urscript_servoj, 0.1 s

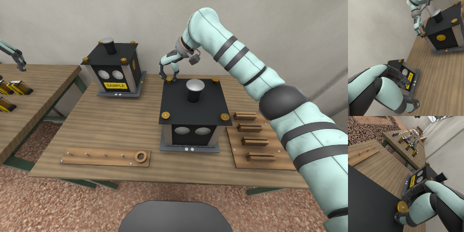R joints 88 25 -40 68 110 -95 6, 588 39 996, 0 0 -100, 23 97 0, 18, tips 13 22 105, 18 55 106, 3 51 106. L joints 67 119 -41 101 155 -80 -3, 437 423 1123, 0 0 -100, -82 57 0, 34, tips 13 -16 104, 18 -63 105, 3 -63 105. Torso joints 190. Base. Head 2 42. Camera 176 5 1300, 60 2 -80, 3 -100 0
servoj([1.5311, 0.4388, -0.7037, 1.1918, 1.9238, -1.6585, 0.1001]) # right
rq_move(197) # right
set_thumb([0.013, 0.022, 0.105]) # right
set_index([0.018, 0.055, 0.106]) # right
set_middle([0.003, 0.051, 0.106]) # right
servoj([1.1638, 2.0694, -0.7185, 1.7620, 2.6979, -1.3930, -0.0546]) # left
rq_move(147) # left
set_thumb([0.013, -0.016, 0.104]) # left
set_index([0.018, -0.063, 0.105]) # left
set_middle([0.003, -0.063, 0.105]) # left
set_torso([0.190])
set_base([0.000, 0.000, 0.0000])
set_head([0.0327, 0.7297])

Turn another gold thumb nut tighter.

servoj([1.5301, 0.4397, -0.7035, 1.1931, 1.9240, -1.6590, 0.1001]) # right
rq_move(250) # right
set_thumb([0.014, 0.037, 0.101]) # right
set_index([0.017, 0.045, 0.103]) # right
set_middle([0.004, 0.047, 0.104]) # right
servoj([1.1640, 2.0693, -0.7176, 1.7628, 2.6973, -1.3934, -0.0532]) # left
rq_move(148) # left
set_thumb([0.014, -0.016, 0.104]) # left
set_base([0.000, 0.000, 0.0001])
set_head([0.0346, 0.7291])
